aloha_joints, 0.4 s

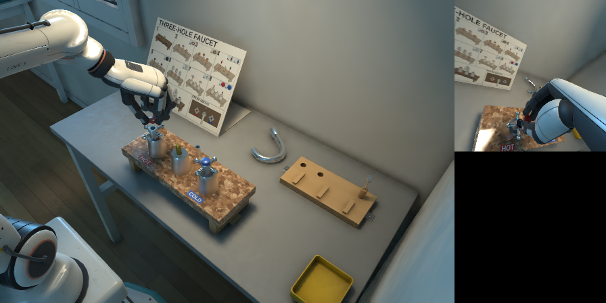R joints -27 -19 125 -55 67 54, 482 99 220, 1 0 -100, 87 -50 1, 12, tips 21 50 176, 34 83 178, 9 82 178, -14 61 79, -31 60 72. Torso joints 392. Base. Camera 86 -519 777, 54 47 -70, 66 -76 -1
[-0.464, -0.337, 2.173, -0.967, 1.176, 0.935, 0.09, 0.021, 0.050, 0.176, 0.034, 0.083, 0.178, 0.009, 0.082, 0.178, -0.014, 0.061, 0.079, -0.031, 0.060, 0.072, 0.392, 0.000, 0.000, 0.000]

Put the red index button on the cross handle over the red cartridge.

[-0.459, -0.326, 2.191, -0.947, 1.147, 0.940, 0.00, 0.022, 0.062, 0.172, 0.033, 0.077, 0.176, 0.009, 0.076, 0.176, -0.014, 0.061, 0.079, -0.031, 0.060, 0.072, 0.392, 0.000, 0.000, 0.000]
